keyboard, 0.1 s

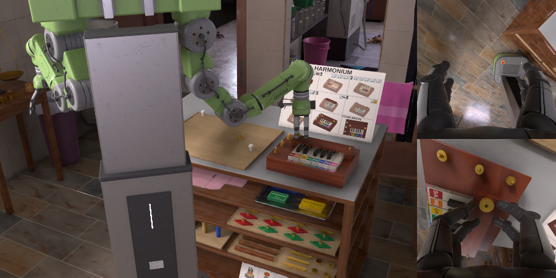R 339 819 1643, 6 100 -2, 20 0 98, 36, tips 19 -25 146, 18 26 147, -18 21 146, -18 -20 146. L -649 704 1703, 0 100 0, 99 0 16, 126, tips 18 74 147, 18 -74 147, -18 -74 147, -18 74 147. Base. Camera 1715, -2 45 89, 100 4 0

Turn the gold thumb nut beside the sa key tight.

R> a1 w4 q12 x4
